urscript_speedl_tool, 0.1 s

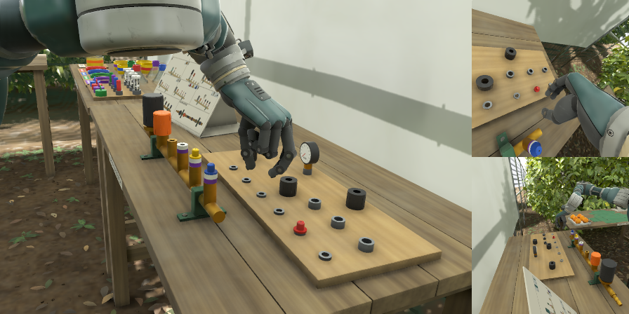R 54 241 628, -2 100 -1, 88 1 -47, 27, tips 15 25 124, 24 68 126, 6 68 125, -10 41 65, -22 40 58. Base. Camera 369, 1 34 94, 100 -4 0

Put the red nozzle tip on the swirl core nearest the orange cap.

speedl(in_tool([0.023, 0.165, 0.134, 0.01, -0.01, -0.46]), a=5)
rq_move(182)
set_thumb([0.000, 0.000, 0.000])
set_index([0.000, 0.000, 0.000])
set_middle([0.000, 0.000, 0.000])
set_ring([0.000, 0.000, 0.000])
set_little([0.009, -0.002, 0.011])
set_base([0.000, 0.000, 0.00])
